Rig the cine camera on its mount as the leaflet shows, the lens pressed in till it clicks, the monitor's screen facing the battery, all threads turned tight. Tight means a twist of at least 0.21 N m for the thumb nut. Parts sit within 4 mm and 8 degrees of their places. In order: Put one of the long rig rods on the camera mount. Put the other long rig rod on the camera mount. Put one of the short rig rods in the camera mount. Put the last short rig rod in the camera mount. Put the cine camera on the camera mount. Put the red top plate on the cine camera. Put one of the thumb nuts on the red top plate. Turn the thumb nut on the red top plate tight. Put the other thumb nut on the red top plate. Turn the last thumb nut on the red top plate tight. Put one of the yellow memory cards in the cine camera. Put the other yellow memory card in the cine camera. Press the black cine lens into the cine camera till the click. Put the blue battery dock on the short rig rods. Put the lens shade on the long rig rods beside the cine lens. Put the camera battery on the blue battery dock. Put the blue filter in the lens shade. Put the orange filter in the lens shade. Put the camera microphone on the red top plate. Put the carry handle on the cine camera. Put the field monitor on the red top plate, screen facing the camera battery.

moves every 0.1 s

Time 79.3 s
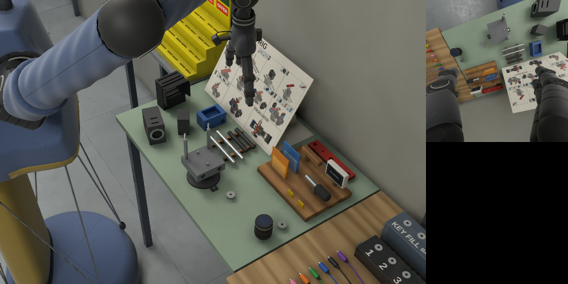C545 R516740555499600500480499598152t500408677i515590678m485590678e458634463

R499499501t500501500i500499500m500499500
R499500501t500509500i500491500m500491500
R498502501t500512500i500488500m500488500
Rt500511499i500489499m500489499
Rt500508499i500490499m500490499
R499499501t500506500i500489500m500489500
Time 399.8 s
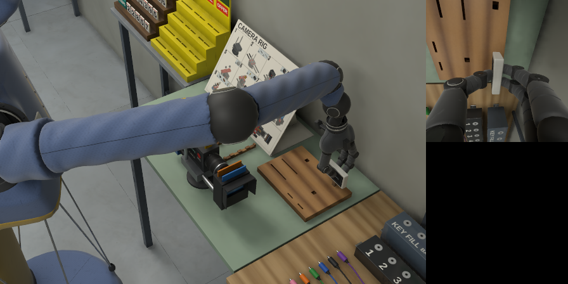C545 R590814535515599499584488553012t500482676i515516678m485516678e502691464

R499489500
R498480501500498500500
R495476502498489500500e499496500
R490477504496479501500e498494502
R487480505494469502500
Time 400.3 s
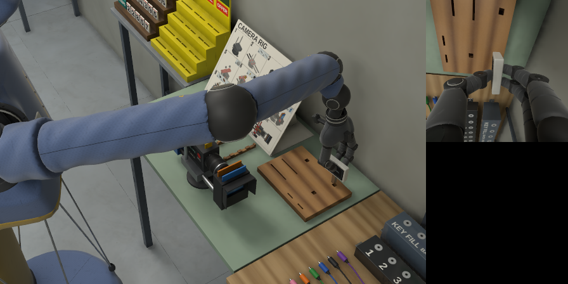C545 R588806536514599499575490566012t500482676i515516678m485516678e501687463

R485482506493461502500
R481484508493457502500e497490505
R477482509493457502500
R474482509493457503500
R473481510493457503500e494482508
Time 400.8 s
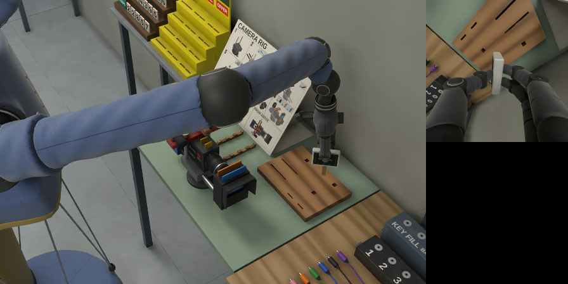C545 R579798539512599497511501599012t500482676i515516678m485516678e498677464

R469481512493457504500e495487505
R468481512494458504500e493484506
R467481512494458504500e490478509
R465480513494458504500e487473510
R463480514494458504500e489478509
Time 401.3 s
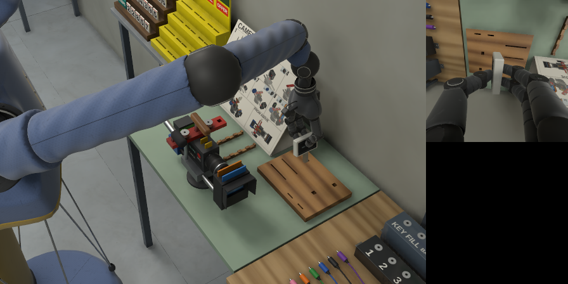C545 R562789545509599495438510578012t500482676i515516678m485516678e492664466

R462480514495457504500e493486504
R462481515495457505500
R462481514495457505500
R461481515495457505500
R461481515496458505500
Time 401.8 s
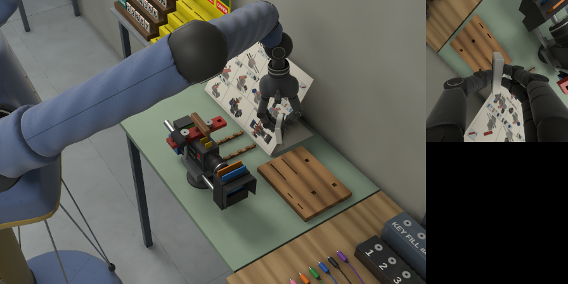C545 R543779553507599493401508511012t500482676i515516678m485516678e486653469

R462483515496458506500e484476514
R462484514496458506500e482476516
R463484514496457506500e482476516
R464485514497458506500e483479514
R466486513497458506500e483480514
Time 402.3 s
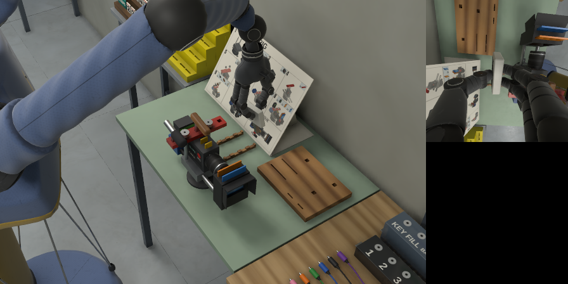C545 R524771560504599490421497439012t500482676i515516678m485516678e476639476

R468488512497457507500e482481515
R470489511498457507500e483482515
R472491511498458507500e483484514
R474493510498458507500e484486515
R477494509498458507500e484487515
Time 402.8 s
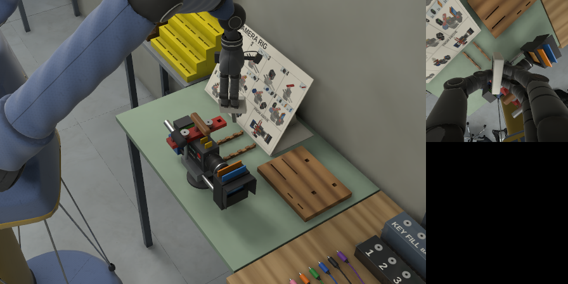C545 R509767565501599488487489401012t500482676i515516678m485516678e466629484

R481496508499457507500e495496508
R483498507499458507500e501501505
R487502505499466506500e500501507
R490503504499474505500e497499510
R493502503500486503500e499500506
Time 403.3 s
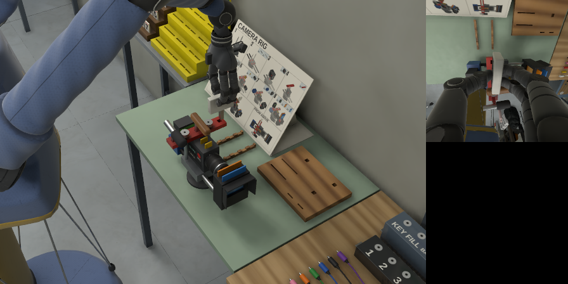C545 R501767568498599486551489415012t500482676i515516678m485516678e462626488

hold
hold
hold
hold
R499503501
